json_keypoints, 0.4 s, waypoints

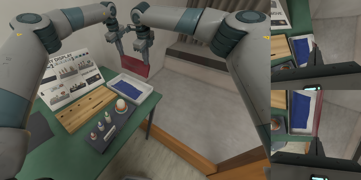R 729 11 257, 24 -15 -96, 82 -50 28, 2. L 837 192 258, 24 -14 -96, 82 -50 28, 2. Base. Head 7 43. Camera 140 11 566, 72 9 -68, 12 -99 0
{"right": {"points": [700.9, 28.7, 371.8, 719.9, 16.4, 253.4, 738.4, 5.3, 259.7]}, "left": {"points": [807.9, 208.4, 373.7, 846.1, 186.1, 261.5, 827.6, 197.2, 255.3]}, "base": [0.0, 0.0, 0.000], "head": [0.118, 0.749]}

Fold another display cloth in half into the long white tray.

{"right": {"points": [716.2, 26.2, 335.7, 736.9, 13.2, 217.7, 755.7, 1.6, 224.5]}, "left": {"points": [822.5, 206.3, 335.7, 866.5, 180.2, 226.5, 848.1, 191.8, 218.8]}, "base": [-0.2, 0.0, 0.000]}
